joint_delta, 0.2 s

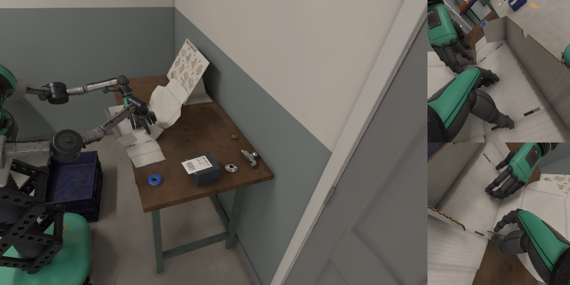R joints 78 -1 -61 44 66 -67 -55, 642 63 942, 30 -20 -93, 9 98 -18, 41, tips 22 45 122, 23 71 126, 4 132 118, -14 120 116, -28 106 101. L joints 52 32 -26 66 77 -89 -69, 570 236 895, 1 -1 -100, -18 98 -1, 92, tips 15 8 124, 21 -98 125, 3 -100 124, -12 -100 122, -27 -100 105. Torso joints 275. Base. Camera 489 -1038 1771, 32 71 -63, 93 -35 8

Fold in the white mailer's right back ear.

R503492501484502502493494t500502499i498486496m500504498r500499501l499500500 L499495493482495502489496t500496500i500500500m501501502r500499500l500500500 B500500500
